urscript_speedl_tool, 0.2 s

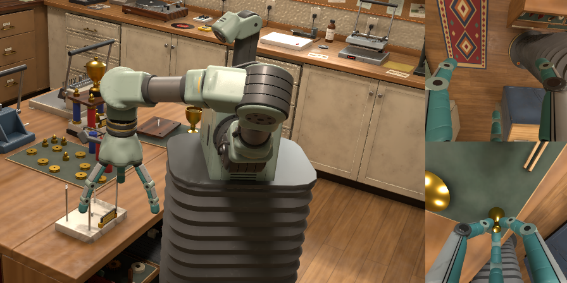R 84 958 2117, 0 100 0, 90 0 -45, 11, tips 0 -13 147, 12 7 147, -12 7 148. L -139 603 1010, 0 100 0, -12 0 99, 142, tips 0 82 147, 71 -41 147, -71 -41 147. Base. Camera 1019, 4 41 91, 100 -9 0

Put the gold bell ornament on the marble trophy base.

speedl(in_tool([0.000, 0.000, 0.000, 0.00, 0.00, 0.00]), a=5) # right
rq_move(255) # right
set_thumb([0.000, 0.048, -0.023]) # right
set_index([-0.041, -0.028, -0.031]) # right
set_middle([0.046, -0.025, -0.036]) # right
speedl(in_tool([0.000, -0.002, 0.000, 0.00, 0.00, 0.00]), a=5) # left
rq_move(0) # left
set_thumb([0.000, 0.000, 0.000]) # left
set_index([0.000, 0.000, 0.000]) # left
set_middle([0.000, 0.000, 0.000]) # left
set_base([0.000, 0.000, 0.00])
